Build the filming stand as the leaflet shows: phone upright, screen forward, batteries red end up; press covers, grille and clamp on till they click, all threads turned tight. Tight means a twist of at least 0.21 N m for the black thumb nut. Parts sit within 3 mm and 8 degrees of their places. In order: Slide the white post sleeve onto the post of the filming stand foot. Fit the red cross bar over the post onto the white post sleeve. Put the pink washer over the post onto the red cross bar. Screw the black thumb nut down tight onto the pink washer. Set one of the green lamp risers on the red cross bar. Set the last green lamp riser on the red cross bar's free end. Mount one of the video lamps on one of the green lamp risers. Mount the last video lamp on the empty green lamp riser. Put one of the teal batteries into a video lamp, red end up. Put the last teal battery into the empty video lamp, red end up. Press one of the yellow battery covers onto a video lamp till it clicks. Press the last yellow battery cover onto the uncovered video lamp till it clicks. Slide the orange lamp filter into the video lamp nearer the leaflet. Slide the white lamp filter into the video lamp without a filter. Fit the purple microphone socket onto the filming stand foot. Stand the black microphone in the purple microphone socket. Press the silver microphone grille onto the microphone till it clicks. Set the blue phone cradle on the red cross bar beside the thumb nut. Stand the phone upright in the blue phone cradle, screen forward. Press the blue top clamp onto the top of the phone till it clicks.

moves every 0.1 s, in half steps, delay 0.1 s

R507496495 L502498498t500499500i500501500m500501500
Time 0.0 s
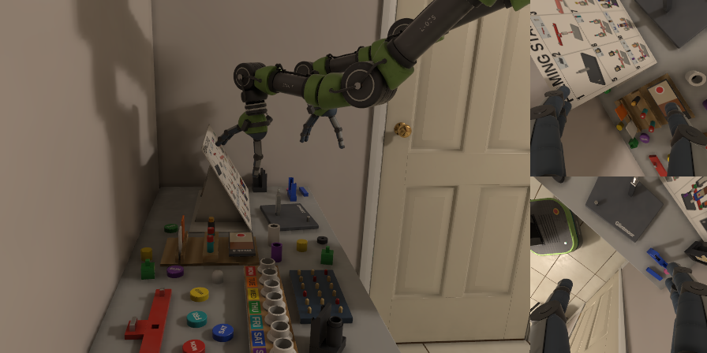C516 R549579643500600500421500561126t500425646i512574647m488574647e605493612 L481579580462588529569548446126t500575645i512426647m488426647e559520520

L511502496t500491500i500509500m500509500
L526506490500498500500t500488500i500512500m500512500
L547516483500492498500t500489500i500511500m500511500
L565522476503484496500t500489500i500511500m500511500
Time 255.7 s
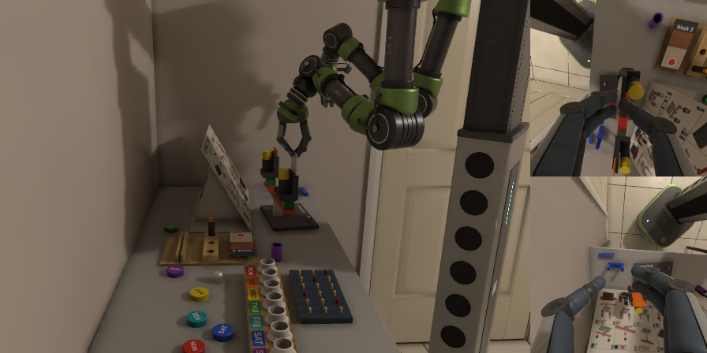C516 R554550675500600500524500403035t500473645i512525646m488526647e621543623 L522576589507600501402508482000t500507645i512491646m488492647e574544519

L502512498
L500512498
L500512498
L500512498
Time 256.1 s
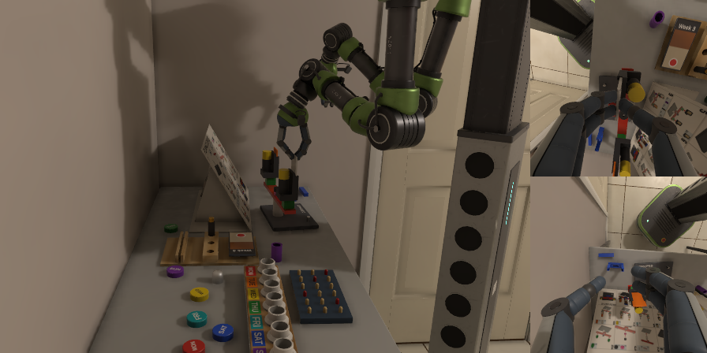C516 R554550675500600500524500403035t500473645i512525646m488526647e621543623 L522578589508600501402508482000t500507645i512491646m488492647e575544518

L502512498
L502512498
L502512500
L502512500
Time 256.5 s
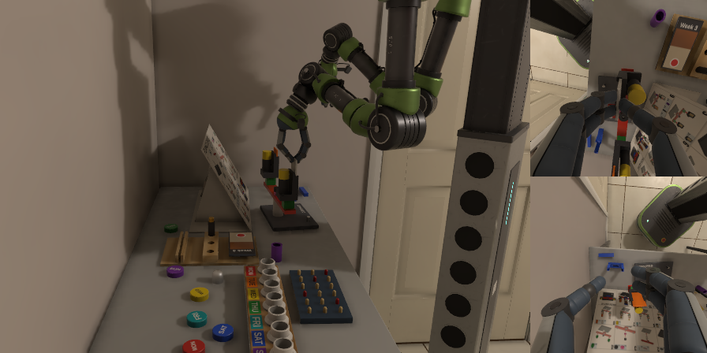C516 R554550675500600500524500403035t500473645i512525646m488526647e621543623 L522581589508600501402508482000t500507645i512491646m488492647e575544518

L502512498
L500512498
L500512498
L500512498
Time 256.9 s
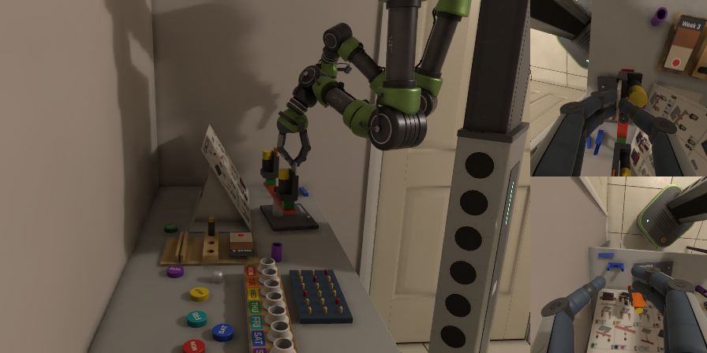C516 R554550675500600500524500403035t500473645i512525646m488526647e621543623 L522583589507600502402508482000t500507645i512491646m488492647e575544517

L502512498
L502508498
L502504498
hold
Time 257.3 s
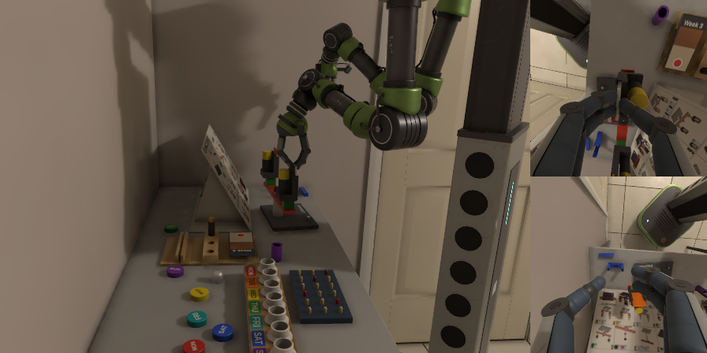C516 R554550675500600500524500403035t500473645i512525646m488526647e621543623 L522585589508600501402508482000t500507645i512491646m488492647e575544517

hold
hold
Lt500491496i500509496m500509496
Lt500499500i500501500m500501500
Lt500501500i500499500m500499500
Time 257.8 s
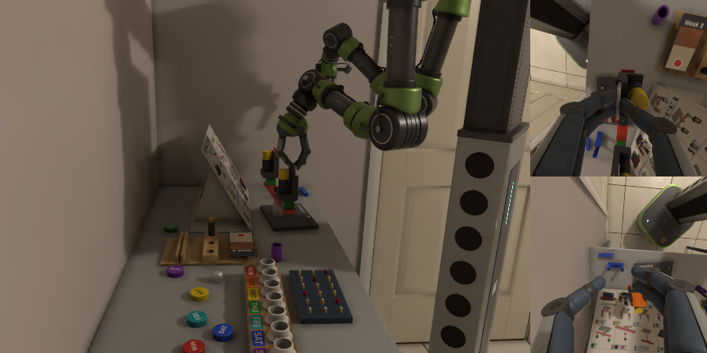C516 R554550675500600500524500403035t500473645i512525646m488526647e621543623 L522586589507600502402508482000t500508645i512491646m488491647e576544517

Lt500502500i500497500m500497500
Lt500503499i500497499m500497499
hold
Lt500503500i500499500
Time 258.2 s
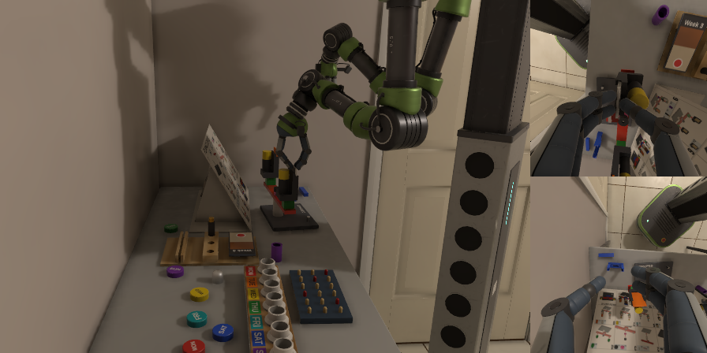C516 R554550675500600500524500403035t500473645i512525646m488526647e621543623 L522586589507600502402508482005t500511645i512488646m488488647e576544517

hold
hold
Lt500501500
L500490498
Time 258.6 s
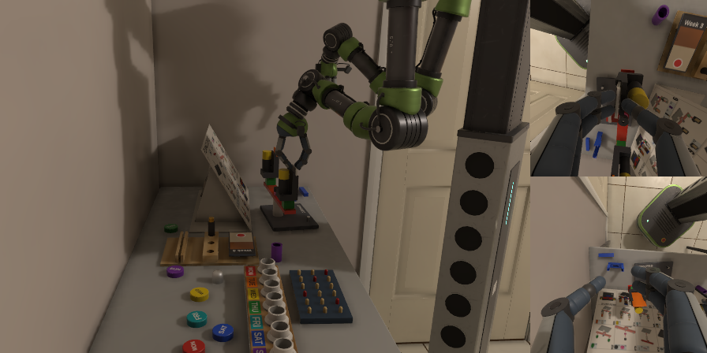C516 R554550675500600500524500403035t500473645i512525646m488526647e621543623 L522586589507600502402508482008t500513645i512487646m488487646e576544517

L500476498
L498464486
L493456466500496502500
L488472437500492502500
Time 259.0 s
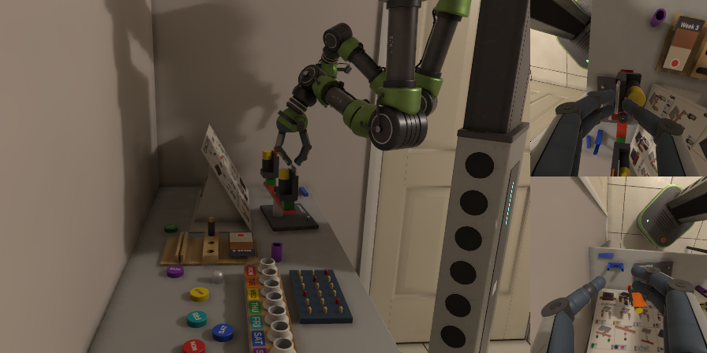C516 R554550675500600500524500403035t500473645i512525646m488526647e621543623 L521581588507600502402508482009t500513645i512487646m488487646e575544517

L480500410497488504500
L475534391497486506500
L473562380497484506500
L473582380497484506500
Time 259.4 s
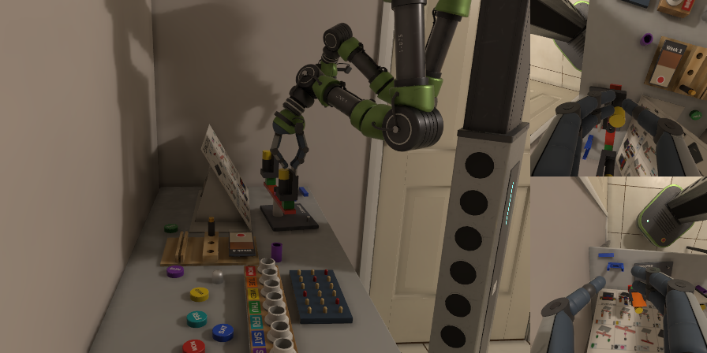C516 R554550675500600500524500403035t500473645i512525646m488526647e621543623 L517583572505600501403505475009t500513645i512487646m488487646e582542510

L474594384497486506500
L478602397497488508500
L481604408499488508500
L484602424499490506500
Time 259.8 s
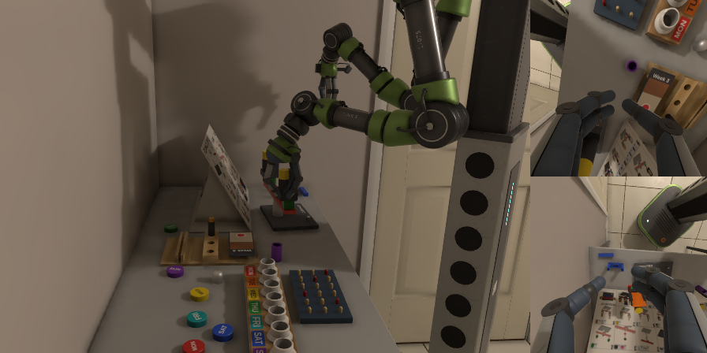C516 R554550675500600500524500403035t500473645i512525646m488526647e621543623 L512599553502600500406502467009t500513645i512487646m488487646e595539506

L489592443499492504500
L494580463
L498562477
L498542488
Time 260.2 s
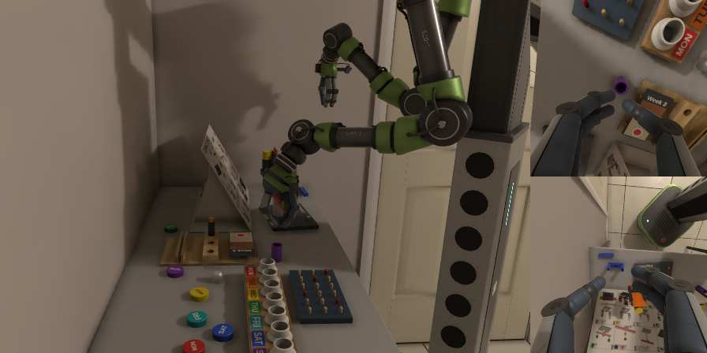C516 R554550675500600500524500403035t500473645i512525646m488526647e621543623 L510615543501600500407501463009t500513645i512487646m488487646e600538510

L499522496
L500508498500498502500
hold
hold
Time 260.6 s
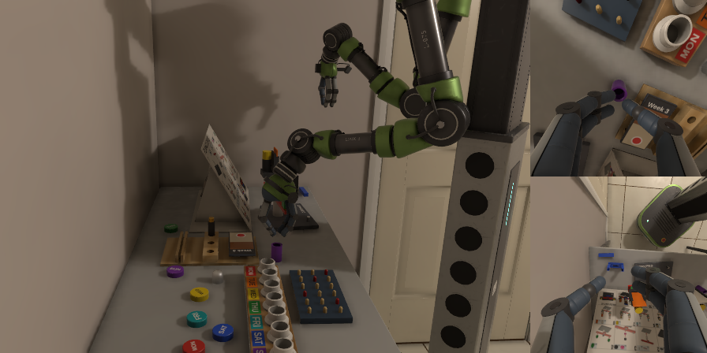C516 R554550675500600500524500403035t500473645i512525646m488526647e621543623 L510619542500600500407500462009t500513645i512487646m488487646e599539511

hold
Lt500509500i500492500m500491500
Lt500517500i500483500m500483500
Lt500516500
hold
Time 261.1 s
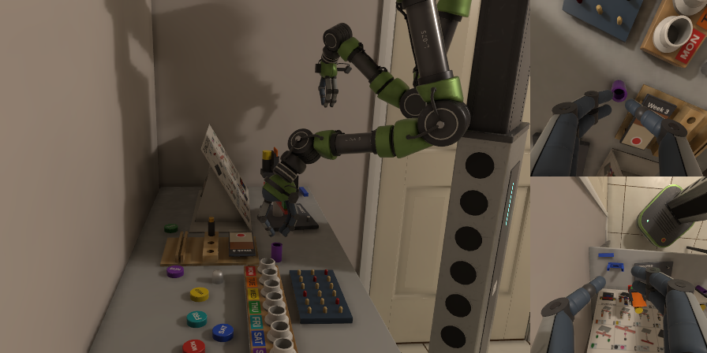C516 R554550675500600500524500403035t500473645i512525646m488526647e621543623 L510619542500600500408500462023t500521646i512481646m488480646e599539511

hold
Lm500498500
L502504500
L502512500
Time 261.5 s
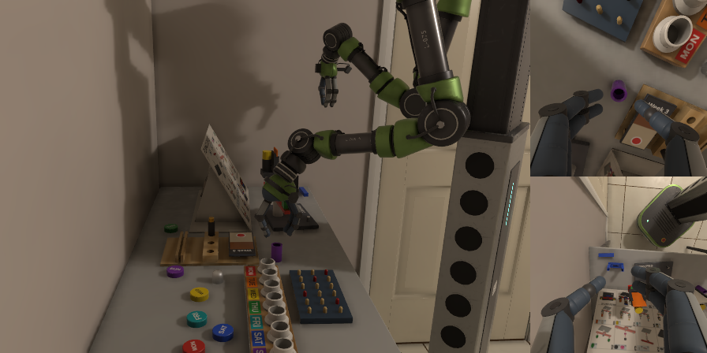C516 R554550675500600500524500403035t500473645i512525646m488526647e621543623 L510619542500600500408500462043t500531646i512470646m488471646e599539511

L500524500
L500532500500502500500
L500538500
L502538500
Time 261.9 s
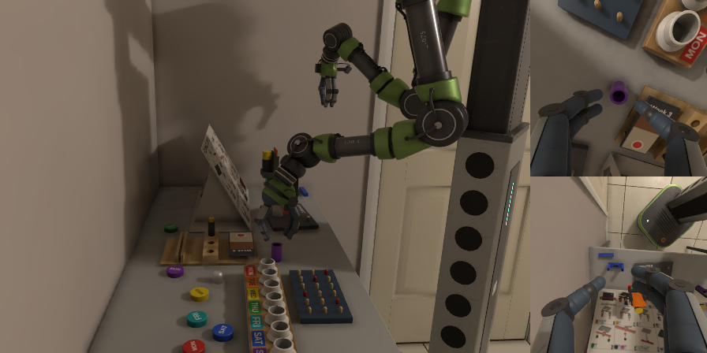C516 R554550675500600500524500403035t500473645i512525646m488526647e621543623 L510623543500600500407500462044t500531646i512470646m488470646e598539511

L502536498
L502528498
L500518498
L500508500
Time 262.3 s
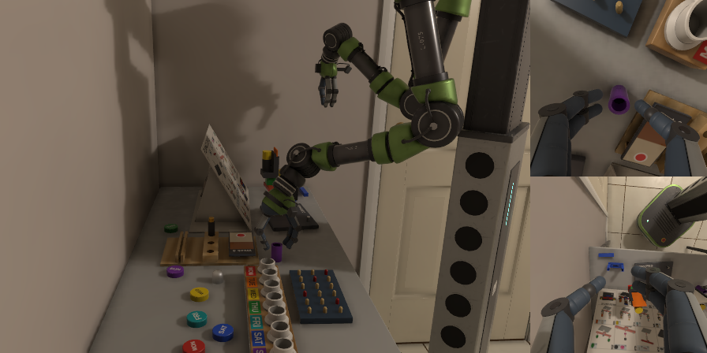C516 R554550675500600500524500403035t500473645i512525646m488526647e621543623 L510629543500600500407500463044t500531646i512470646m488470646e596540512

hold
hold
hold
Lt500495500i500505500m500505500
hold
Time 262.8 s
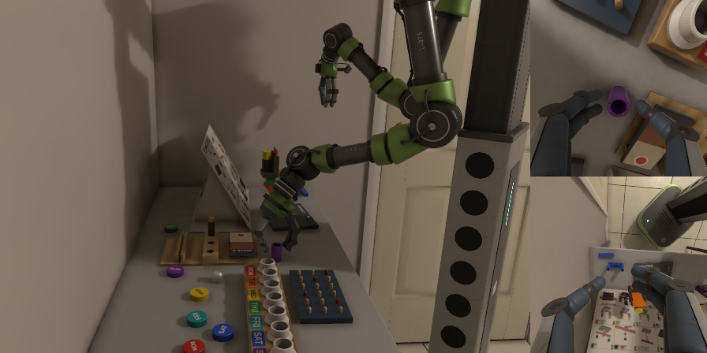C516 R554550675500600500524500403035t500473645i512525646m488526647e621543623 L509630543500600500407500463043t500531646i512470646m488470646e596540513

Lt500495500
Lt500495500i500504500m500504500
Lt500495500i500504500m500504500
Lt500495500i500504500m500504500
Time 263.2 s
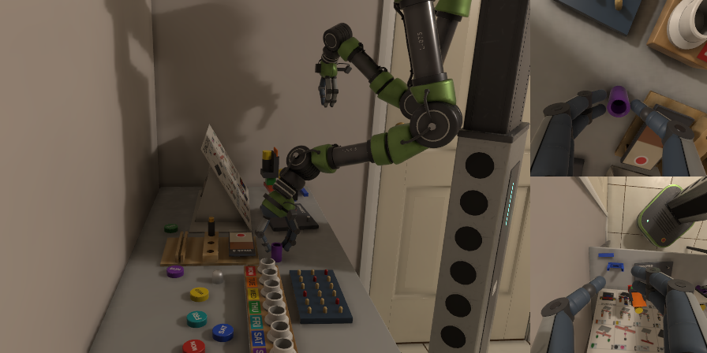C516 R554550675500600500524500403035t500473645i512525646m488526647e621543623 L509630543500600500407500463031t500524645i512476646m488476646e596540513

Lt500495500i500504500m500504500
Lt500495500i500504500m500504500
Lt500498500i500504500m500504500
Lt500497499i500501500m500502500
Lt500491496i500505498m500506498
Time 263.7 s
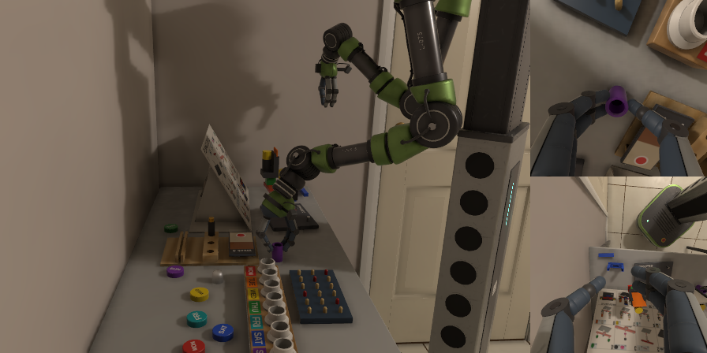C516 R554550675500600500524500403035t500473645i512525646m488526647e621543623 L509630543500600500407500463023t500520646i512480647m488480647e596540513

Lt500485494i500510497m500510497
L504492499t500484494i500512496m500512496
L508478499i500513496m500513496
L526466500500502500500
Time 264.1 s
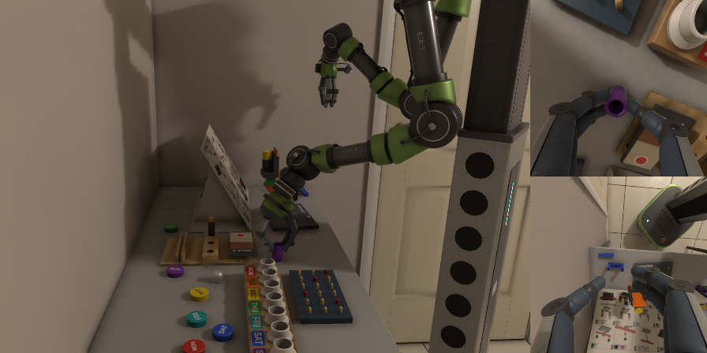C516 R554550675500600500524500403035t500473645i512525646m488526647e621543623 L510630543500600500407500463020t500517645i512480646m488480647e596540512

L552462502500508500500
L584464508500512500500
L611466514500518500500
L622470520500520500500
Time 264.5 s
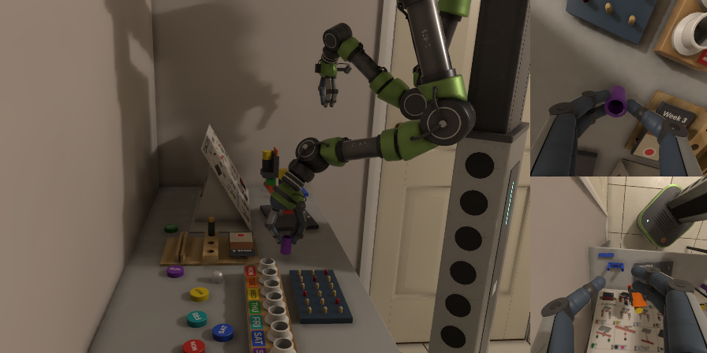C516 R554550675500600500524500403035t500473645i512525646m488526647e621543623 L517624543500600499406500466020t500517645i512480646m488480647e601537506

L616476523500520498500
L603480527500520498500
L594482535500522498500
L587484549502524498500
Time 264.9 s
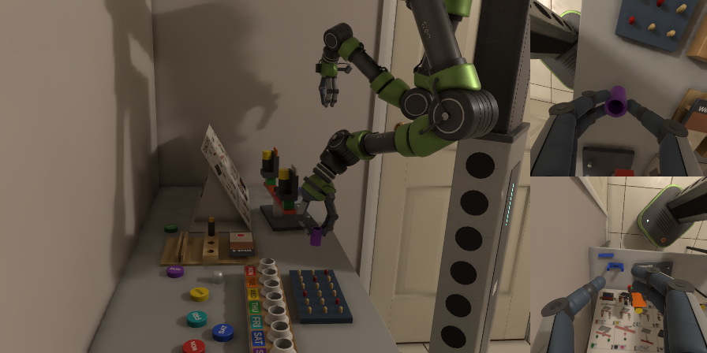C516 R555550674500600500524500403035t500473645i512525646m488526647e621543623 L538620547500600499403500478020t500517645i512480646m488480647e596530484

L585484560501526496500
L573484585501530496500
L552484616501536496500
L520486639501540496500
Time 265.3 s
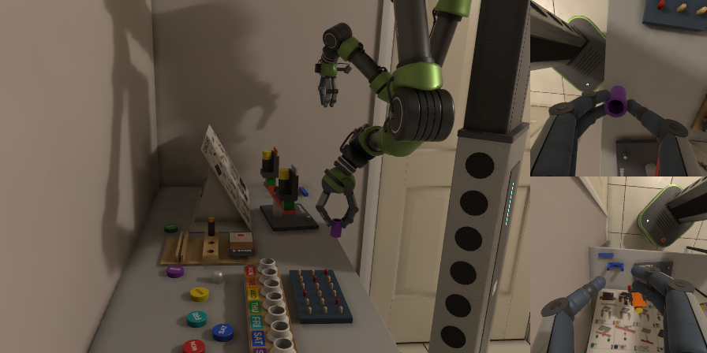C516 R554550674500600500524500403035t500473645i512525646m488526647e621543623 L552617557501600499400500493020t500517645i512480646m488480647e572531478

L486490648500538498500
L457496643500534498500
L436502633500530498500
L428506616500524500500
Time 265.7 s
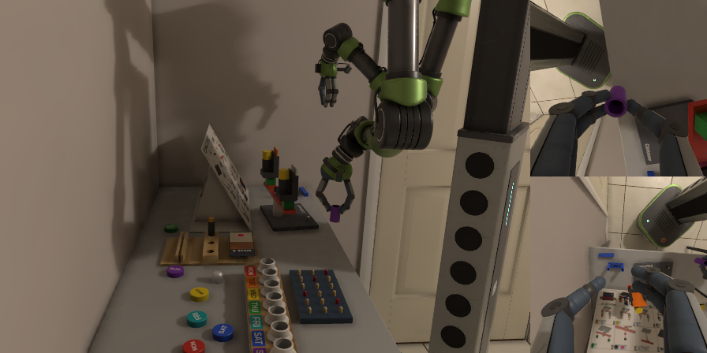C516 R554550675500600500524500403035t500473645i512525646m488526647e621543623 L552615582502600499401502516020t500517645i512480646m488480647e572539496

L430510596500518500500
L442514572502514500500
L457518550502510500500
L475516528t500487495m500513495
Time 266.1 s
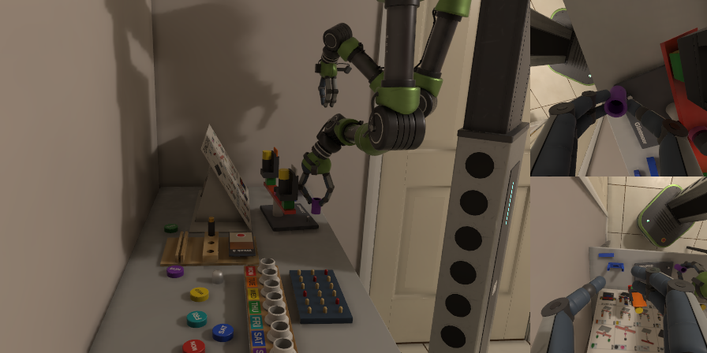C516 R554550675500600500524500403035t500473645i512525646m488526647e621543623 L539617600503600498404503529020t500517645i512481646m488480647e573543514

L490510513
hold
L500500500
hold
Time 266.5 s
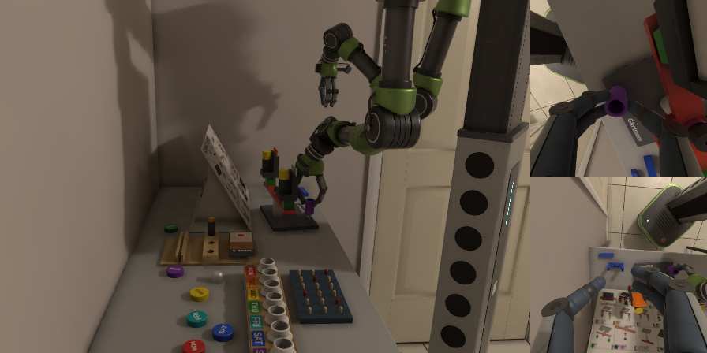C516 R554550675500600500524500403035t500473645i512525646m488526647e621543623 L536619604503600499405503531020t500518645i512481646m488480646e573544518

hold
L500500498
L500504500
L498506502500500498500
L497506504
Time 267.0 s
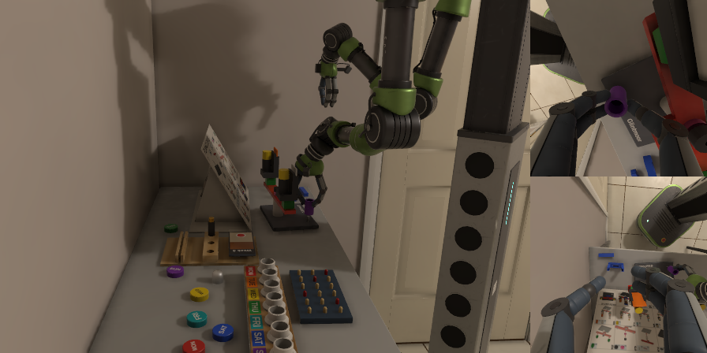C516 R554550675500600500524500403035t500473645i512525646m488526647e621543623 L536620604503600499405503531020t500518645i512481646m488480646e572544518

L498508502
L500510500
L500510500
L500510500
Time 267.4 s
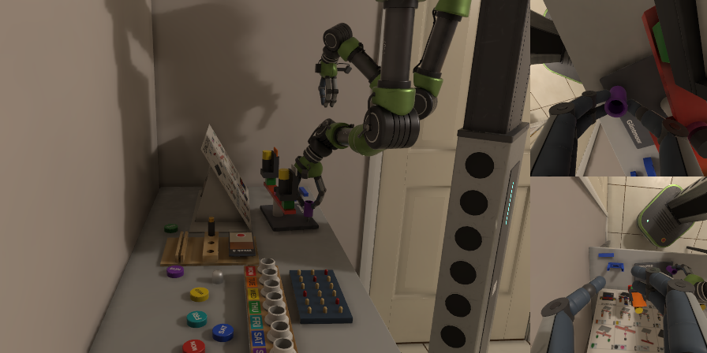C516 R554550675500600500524500403035t500473645i512525646m488526647e621543623 L535622605504600499405504531020t500518645i512481646m488480646e572544519

L500510500
L502510498
L502510498
L500512500
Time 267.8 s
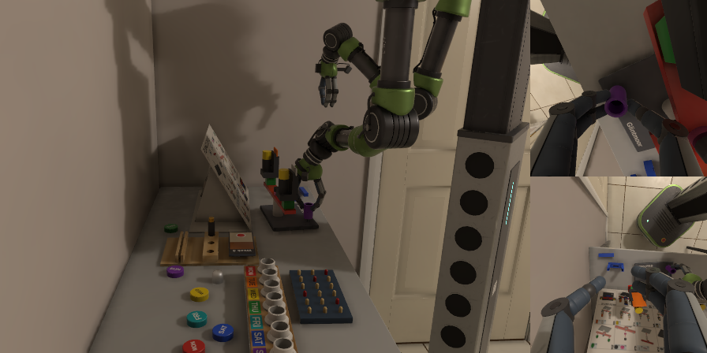C516 R554550675500600500524500403035t500473645i512525646m488526647e621543623 L535623605504600499405504531020t500518645i512481646m488480646e572544520

L500512500
L500510498
L502510498
L502510500
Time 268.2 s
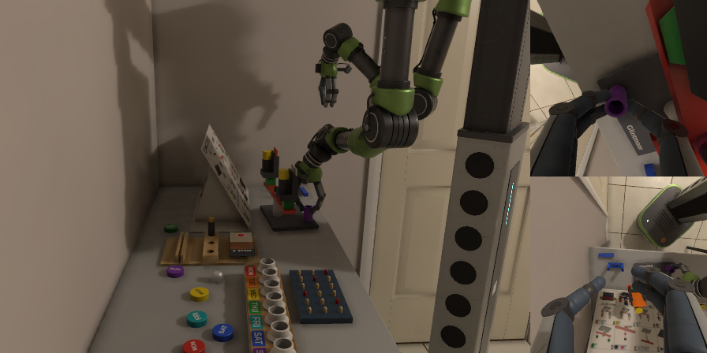C516 R554550675500600500524500403035t500473645i512525646m488526647e621543623 L535626605504600499405504531020t500518645i512481646m488480646e572544521

L502510500
hold
hold
hold
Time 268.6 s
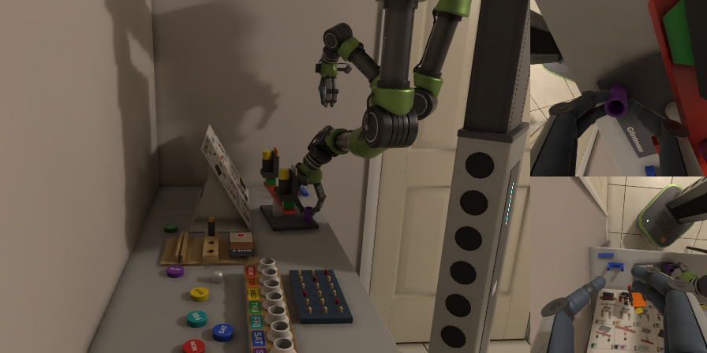C516 R554550675500600500524500403035t500473645i512525646m488526647e621543623 L535627605504600499405504531020t500518645i512481646m488480646e572544521

L500498500
hold
hold
Lt500488496i500513495m500514495
hold
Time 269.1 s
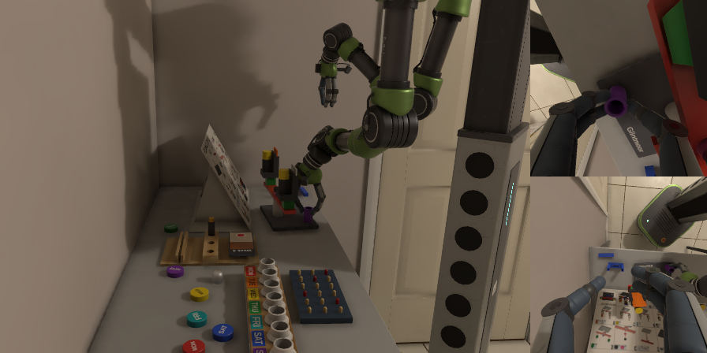C516 R554550675500600500524500403035t500473645i512525646m488526647e621543623 L535627605504600499405504531020t500517645i512481646m488480646e572544521

hold
hold
hold
R496514499t500495500i500505500m500505500 Lt500491497i500509497m500509497
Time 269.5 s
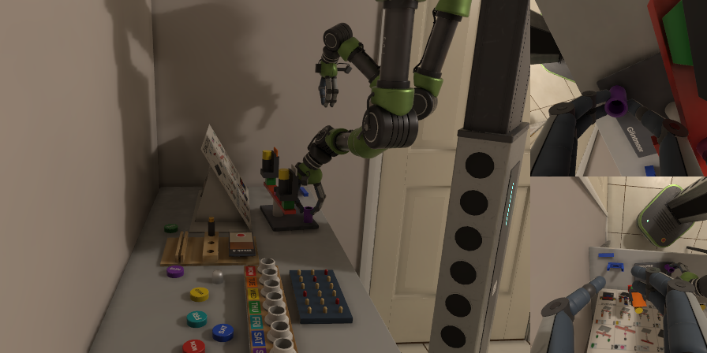C516 R554550675500600500524500403035t500473645i512525646m488526647e621543623 L535627605504600499405504531020t500518645i512481646m488481646e572544521

R488530498t500486500i500514500m500513500 Lt500497499i500503499m500503499
R478552498t500479500i500521500m500521500 L500486500t500501500i500499500m500499500
R470568497500502500500t500475500i500526500m500526500 L502468498t500502500i500498500m500498500
R460588498500504500500t500481500 L503444496t500503500i500497500m500497500
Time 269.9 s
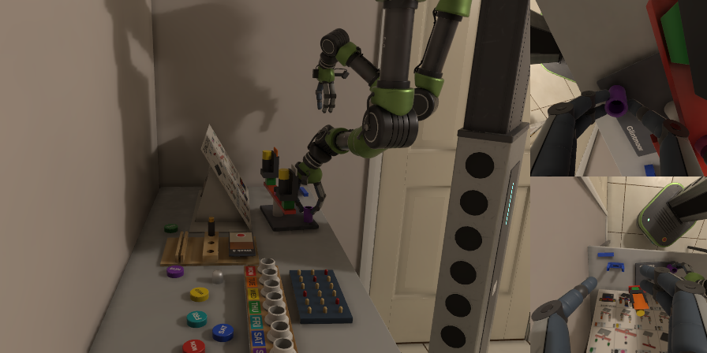C516 R552556675500600500524500403067t500457646i512541647m488541647e621543623 L535625605504600499405504531023t500519645i512479646m488479646e572544521

R450604496500506500500m500511499 L505422495498496500500t500504500i500496500m500496500
R442620497502508502500 L510398489498492502500
R438628498502510502500 L516380478497488504500t500504500m500499500
R436634498502512502500 L516368462495480505500
